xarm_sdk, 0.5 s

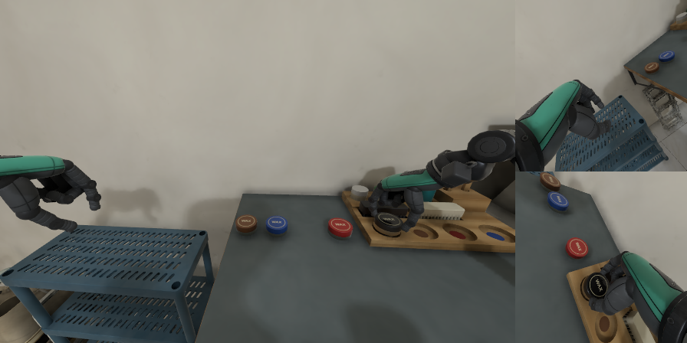R 599 -251 53, 0 0 -100, 76 65 -1, 33, tips 15 14 124, 15 79 125, 6 45 63, -10 42 56, -22 42 51. L 432 328 159, 23 -15 -96, -95 16 -25, 14, tips 15 -26 124, 15 -68 125, 6 -43 74, -10 -40 66, -21 -39 60. Base. Head 6 10. Camera 205 10 341, 91 10 -40, 10 -99 -3
right.set_servo_cartesian([598.6, -251.2, 52.7, -179.7, 0.1, 130.4])
right.set_gripper_position(288)
right.move_thumb(14.6, 14.5, 124.2)
right.move_index(14.8, 78.8, 125.4)
right.move_middle(6.5, 45.3, 62.9)
right.move_ring(-10.4, 42.4, 55.8)
right.move_little(-21.9, 41.7, 50.6)
left.set_servo_cartesian([432.5, 328.0, 159.3, -165.2, -6.0, -101.4])
left.set_gripper_position(128)
left.move_thumb(15.0, -26.1, 124.3)
left.move_index(15.2, -67.8, 125.4)
left.move_middle(6.4, -43.4, 74.3)
left.move_ring(-10.0, -40.2, 65.9)
left.move_little(-21.2, -38.9, 59.6)
base.move(0.0, 0.0, 0.0)
head.move(6.0, 10.0)

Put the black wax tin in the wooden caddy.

right.set_servo_cartesian([598.4, -251.2, 49.6, -179.7, 0.1, 130.4])
right.set_gripper_position(151)
right.move_thumb(15.5, 29.1, 122.3)
right.move_index(16.1, 64.0, 123.5)
right.move_middle(6.5, 44.5, 62.6)
right.move_ring(-10.6, 42.7, 55.6)
right.move_little(-21.2, 40.8, 51.2)
left.set_servo_cartesian([432.4, 328.1, 159.3, -165.2, -6.0, -101.4])
left.move_thumb(15.0, -26.3, 124.2)
left.move_index(15.2, -68.0, 125.2)
left.move_middle(6.4, -43.5, 74.5)
left.move_ring(-10.0, -40.1, 65.9)
left.move_little(-20.9, -38.9, 59.6)
